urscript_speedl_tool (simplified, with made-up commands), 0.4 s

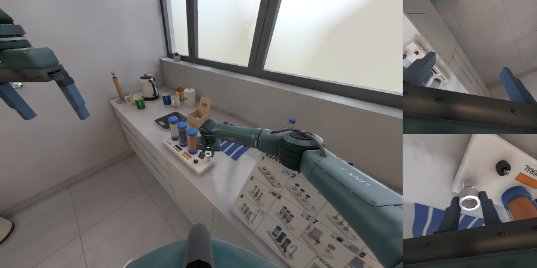R 36 517 488, 3 97 26, -99 0 13, 33. L -321 146 260, 0 100 0, -100 0 -1, 110. Base. Camera 599, 0 62 79, 100 0 0

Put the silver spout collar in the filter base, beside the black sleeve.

right: speedl(in_tool([-0.002, 0.001, 0.013, 0.00, 0.00, 0.00]), a=5)
right: rq_move(204)
left: speedl(in_tool([0.000, 0.000, 0.000, 0.00, 0.00, 0.00]), a=5)
left: rq_move(0)
set_base([0.000, 0.000, 0.000])
